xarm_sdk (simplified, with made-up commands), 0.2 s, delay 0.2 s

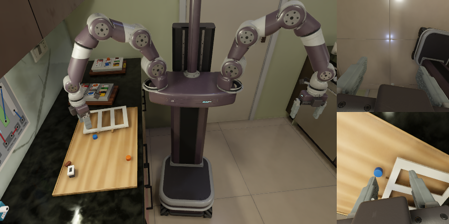R 227 -524 91, -2 0 -100, -69 -72 1, 59. L 180 525 138, 0 0 -100, 0 -100 0, 94. Base. Camera 1007 -50 770, -79 -6 -61, -6 100 -2
right.set_servo_cartesian([227.1, -524.3, 90.8, 179.5, 0.9, -43.9])
right.set_gripper_position(535)
left.set_servo_cartesian([179.8, 525.5, 137.6, 180.0, 0.1, 0.0])
left.set_gripper_position(850)
base.move(0.0, 0.0, 0.0)

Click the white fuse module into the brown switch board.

right.set_servo_cartesian([330.1, -516.5, 89.5, 179.6, 0.3, -57.4])
left.set_servo_cartesian([180.1, 525.5, 137.5, 179.9, 0.0, 0.0])
base.move(-0.2, 0.0, 0.0)
